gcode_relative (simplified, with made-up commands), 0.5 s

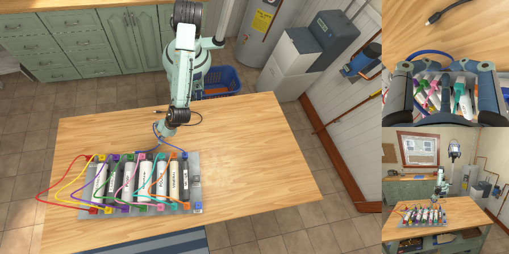R 498 -238 86, -13 -36 -93, 80 51 -31, 19, tips 0 -17 132, 15 9 133, -15 9 133. Base. Camera 884 -197 937, -42 12 -90, 19 98 4

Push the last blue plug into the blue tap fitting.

G91 G1 X-8.6 Y-18.1 Z-17.9 A7.7 B-9.2 C-28.1 S19.8
M100 (thumb) 0.0 -1.0 -0.1
